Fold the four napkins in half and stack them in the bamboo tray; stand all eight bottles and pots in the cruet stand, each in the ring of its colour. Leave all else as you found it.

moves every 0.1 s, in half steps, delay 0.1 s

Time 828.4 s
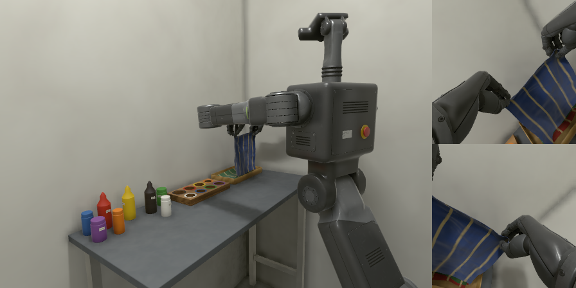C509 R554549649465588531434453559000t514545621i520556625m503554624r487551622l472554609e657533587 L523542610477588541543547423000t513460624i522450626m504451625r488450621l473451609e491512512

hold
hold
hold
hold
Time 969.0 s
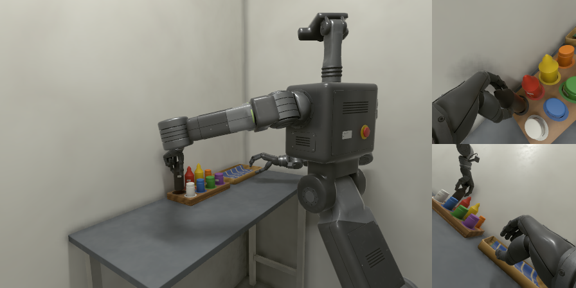C509 R548588596425564518438423514031t515524624i521570625m504570625r488571622l472573609e672564561 L451578550506600504561499420041t515482624i524426625m506427625r490458556l478458551e467521449

hold
hold
hold
L504494496
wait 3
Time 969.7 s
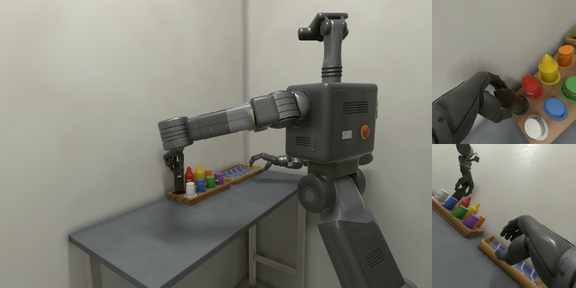C509 R548588596425564518438423514031t515524624i521570625m504570625r488571622l472573609e672564561 L451578549506600504561499420041t515482624i524426625m506427625r490458556l478458551e467521449

L500498500
L500502502
L500504502
L502504502
L502506500
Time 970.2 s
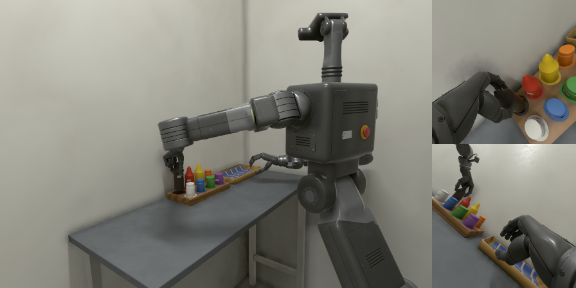C509 R548588596425564518438423514031t515524624i521570625m504570625r488571622l472573609e672564561 L451579550506600504561499420041t515482624i524426625m506427625r490458556l478458551e467522450

L502508500
L502510498
L502508498
L502510498
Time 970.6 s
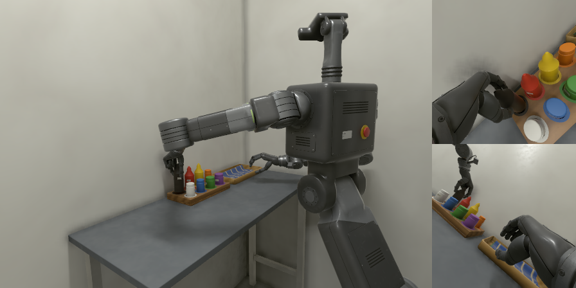C509 R548588596425564518438423514031t515524624i521570625m504570625r488571622l472573609e672564561 L451581550506600504561499420041t515482624i524426625m506427625r490458556l478458551e467523450

L502512498
L502514498
L502514498
L502512498
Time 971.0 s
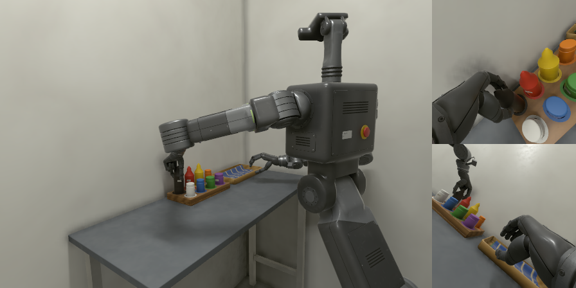C509 R548588596425564518438423514031t515524624i521570625m504570625r488571622l472573609e672564561 L451585550506600504561499420041t515482624i524426625m506427625r490458556l478458551e467524450

L502510500
L502506500
L502504500
L502502498
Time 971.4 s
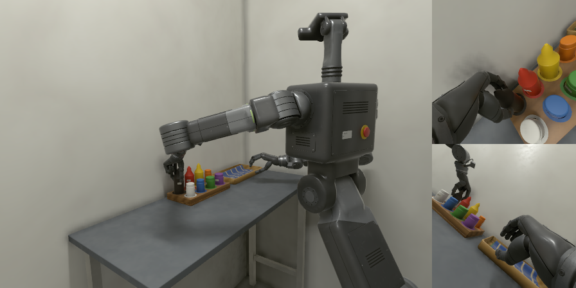C509 R548588596425564518438423514031t515524624i521570625m504570625r488571622l472573609e672564561 L451587550506600504561499420041t515482624i524426625m506427625r490458556l478458551e467525451

hold
hold
hold
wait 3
L502498498
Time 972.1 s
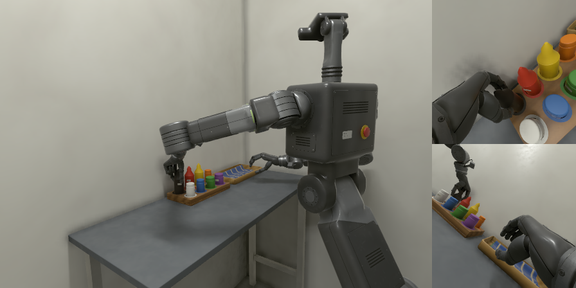C509 R548588596425564518438423514031t515524624i521570625m504570625r488571622l472573609e672564561 L451587550506600504561499420041t515482624i524426625m506427625r490458556l478458551e467525451

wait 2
L502498500
L502500500t500492499i500505499m500503499
Lt500497500i500502500m500501500
Lt500501500i500499500m500499500
Lt500501500i500498500m500498500
Lt500501500i500498500m500498500
Lt500502500i500497500m500497500
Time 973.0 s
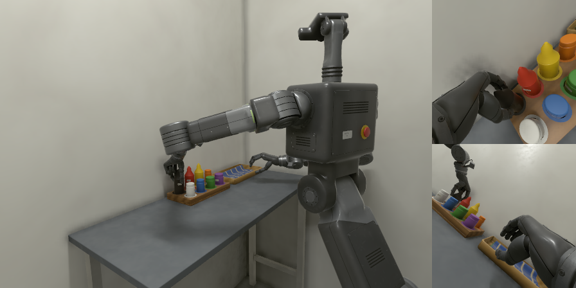C509 R548588596425563518438423514031t515524624i521570625m504570625r488571622l472573609e672564561 L451588550506600504561499420045t515485624i524424625m506425625r490458556l478458551e467525451

Lt500505500i500494500m500494500r500501501l500501501
Lm500493500r500503503
Lr500502506l500501504
Ll501502505
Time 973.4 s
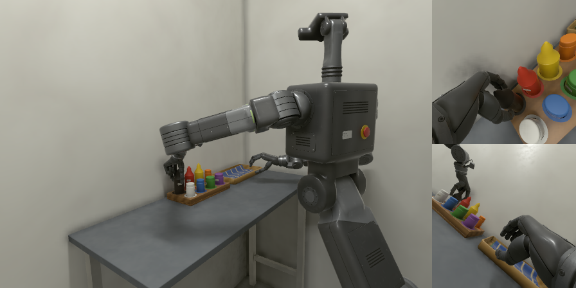C509 R548588596425564518438423514031t515524624i521570625m504570625r488571622l472573609e672564561 L451588550506600504561499420055t514489625i524418625m506419625r490460558l478459552e467525451

Lt501500500l501501506
Lr500500502l501500503
Lr500500502l500500503
Lr500500502
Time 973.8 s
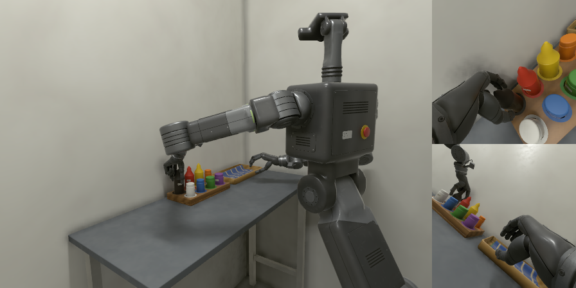C509 R548588596425564518438423514031t515524624i521570625m504570625r488571622l472573609e672564561 L451588550506600504561499420056t515489624i524418625m506417625r490460564l478461559e467525451

Lr500500502
Lr500500502
R502498498t500499500i500501500m500501500r500501500l500501500 L502490498
R504496496 L502478498
R507494493t500496500i500504500m500504500r500504500l500504500 L502460500
R509490491500502502500 L502446500e494474495
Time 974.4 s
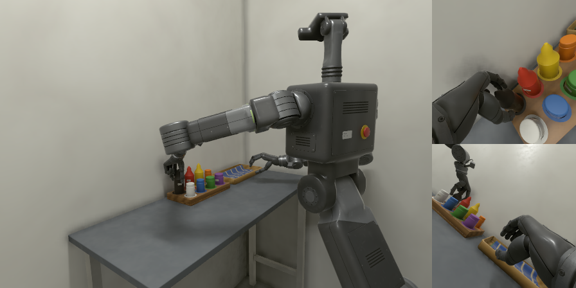C509 R548588595425563518438423514033t515523624i521571625m504571625r488571622l472574609e672564561 L451585550506600504561499420056t515489624i524418625m506417625r490460566l478461559e467524450

R511488487t500495500i500505500m500505500r500505500l501505500 L502434498
R514486483500504502500t500495500i500505500m500505500r500505500l501505500 L502430498
R515486483t500495500i500504500m500505500r500505500l500504500 L505432494502500502500t500501500i500498500m500499500
R516486481t500494500i500506500m500506500r500506500l500505500 L507440487502500504500
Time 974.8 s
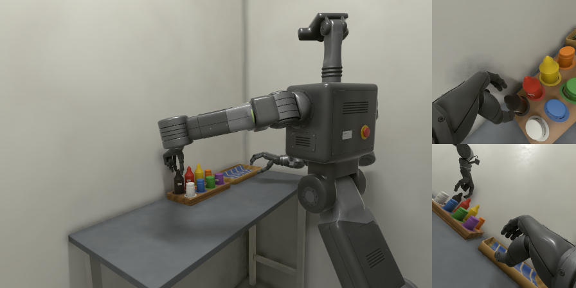C509 R550586592425563519439422515047t515516624i521578625m504578625r488578622l473581609e675565558 L451572550506600504561500420057t515489624i524418625m506417625r490460566l478461559e466519449

R515486483500502500500i500504500m500504500r500504500 L511448469503498506500t500503500i500497500m500497500
R515486483500504502500t500493500i500507500m500506500r500506500l500507500 L518456451503498506500
R514486483t500496500i500503500m500503500r500503500l500503500 L521464438505498506500t500504500i500496500m500496500
R514486483502502502500t500493500i500507500m500507500r500507500l501504500 L522472434505498506500
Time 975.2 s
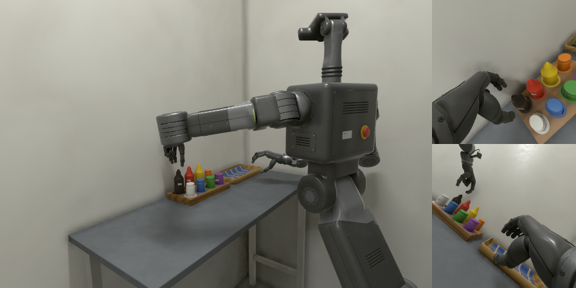C509 R552583590425562521440422516058t515510624i521584625m504584625r488584622l472587609e678566554 L453564544502600506561504421062t515492624i524415625m506415625r490460566l478461559e466516440

R511488485t500497500i500503500m500503500r500503500l500502500 L520480433505498508500t500505500i500495500m500495500
R511490487500502500500t500494500i500506500m500507500r500507500l500504499 L518486435505498508500
R511490491t500497500i500503500m500503500r500503500l500503499 L516488435505498508500t500505500i500496500m500495500
R511490491500502502500t500494500i500506500m500506500r500506500l500506498 L514490435505496508500i500497500
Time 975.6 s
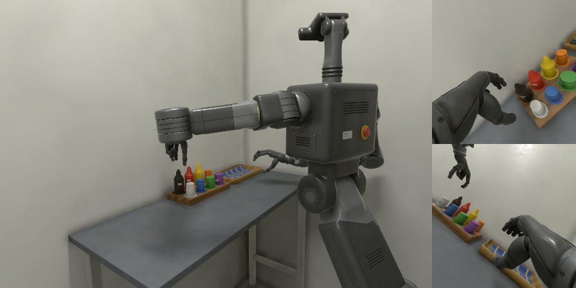C509 R554581587425562522440422516070t515504624i521590625m504590625r488590622l472591609e680566552 L456561531496599511562511422072t515497625i524410625m506409625r490460566l478461559e470512426

R509492491i500503500m500503500r500503500l500504498 L512492433505496508500t500505500i500495500m500495500
R509492489500502502500t500494500i500505500m500506500r500505500l500505498 L512494433503498508500t500504500
R509492491m500504500 L510496433503498508500t500505500i500495500m500495500
R509492491500502500500t500495500i500505500m500505500r500505500l499506497 L512496433505498508500t500504500
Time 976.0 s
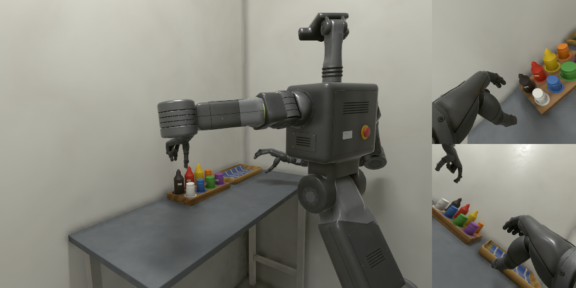C509 R556580585424561523441421517082t514498624i521595625m504595625r488596622l473595607e682567549 L458559518490599514563517424083t515502625i524404625m506404625r490460566l478461559e475506412

R509492493i500504500m500504500r500504500 L512498433505498506500t500505500i500495500m500495500
R509492493500502500500t501496500i500504500m500504500r500505500l500504498 L512500433505498506500
R509492493t501496500i500503500m500504500r500504499l499506497 L510500435505500506500t500504499i500496499m500495500
R507492493500502502500t500496499i500503500m500504500r500504499 L510502435507500507500
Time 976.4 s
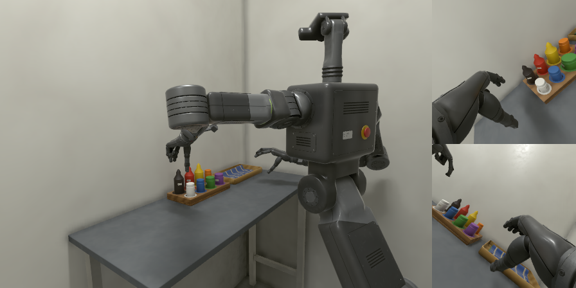C509 R558578583425561524441421518093t515493624i521601625m504601625r488601622l473598606e683567548 L460559505484597517563523426094t515508624i524399625m506399625r490460566l478461559e484499400

R507494493t500497499i500504499m500504500r500504500l499504498 L507502438508500505500t500503499i500497499m500496500e557472443
R506494495t500498499l500503498 L507504442506500505500
R506494497500502500500t500498499i500502499m500503500r500502500l500503498 L506502454504500504500t501502499i499498499m500498500
R504498498r500501500 L505504466504500502500i499499500
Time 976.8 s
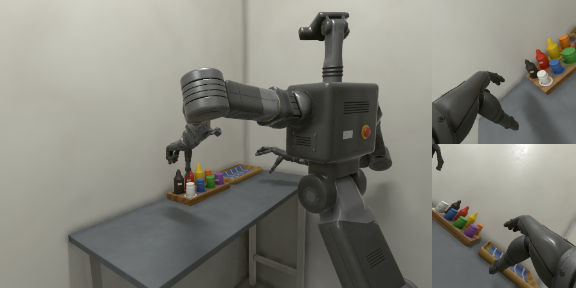C509 R559577582424561524442420518096t515489623i521602625m504605625r488606622l472602604e684567545 L461560493481596522562529427096t515511623i524395624m507395625r490460566l478461559e495494390

R502498500m500501500 L504502482i500499500
Lt500501500
Ri500504499
hold
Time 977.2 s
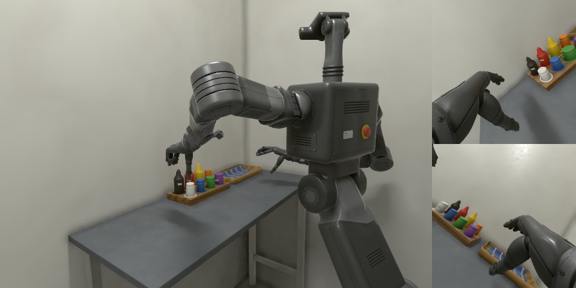C509 R559577581425561525442421518096t515488623i521603625m504606625r488607622l473602604e684567545 L462560489480595524561531427096t515513623i524394624m507394625r490460566l478461559e498493388

hold
hold
hold
hold
L497500506
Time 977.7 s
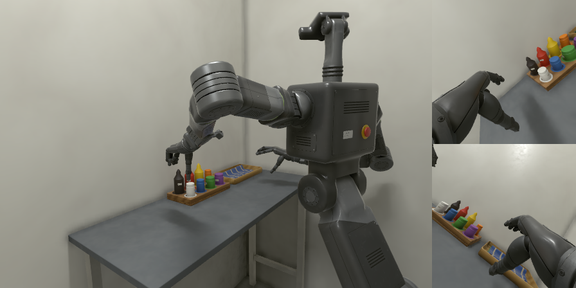C509 R559577581425561525442421518096t515488623i521606624m504606625r488607622l473602604e684567545 L462560489480595523561531427096t515512623i524394624m507394625r490460566l478461559e498493388

R500500502
hold
hold
hold
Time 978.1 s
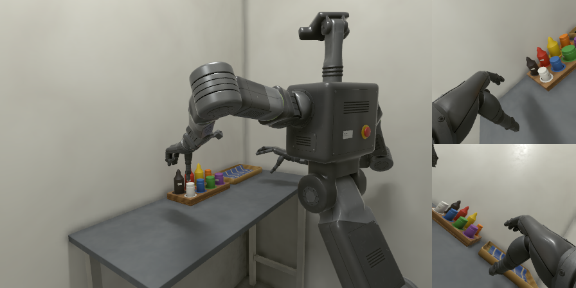C509 R559577581425561525442421518096t515488623i521606624m504606625r488607622l472602604e684567545 L462560490480595523562531427096t515512623i524394624m507394625r490460566l478461559e497493388

hold
hold
hold
hold
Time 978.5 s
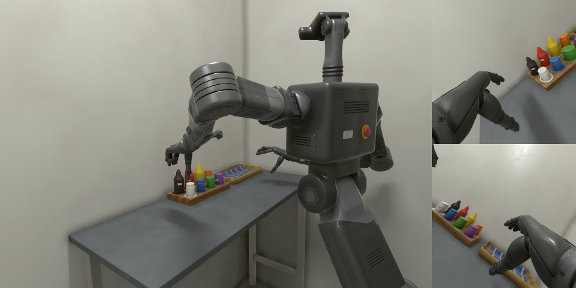C509 R559577581425561525442421518096t515488623i521606624m504606625r488607622l472602603e684567545 L462560490480595523561531427096t515512623i524394624m507394625r490460566l478461559e497493388

hold
hold
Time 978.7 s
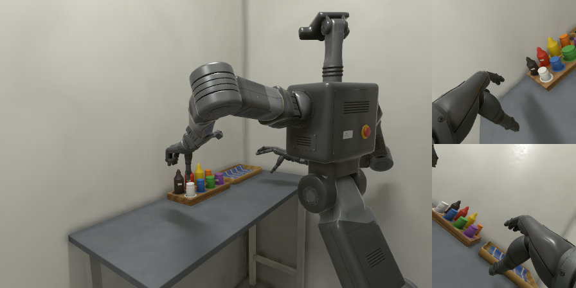C509 R559577581425561525442421518096t515488623i521606624m504606625r488607622l472602603e684567545 L462560490480595523561531427096t515512623i524394624m507394625r490460566l478461559e497493388

hold
hold
hold
hold
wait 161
done
